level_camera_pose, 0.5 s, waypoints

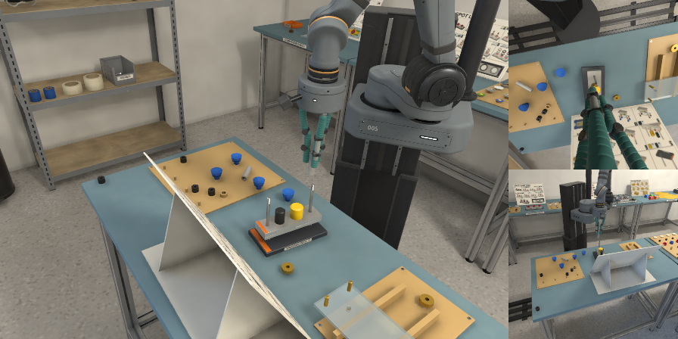R 149 479 808, 0 100 1, 92 1 -38, 16. Base. Camera 678, 1 54 84, 100 -2 0
R537620452500600501592501462016 B500500500

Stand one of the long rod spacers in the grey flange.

R539623449500600500592500462010
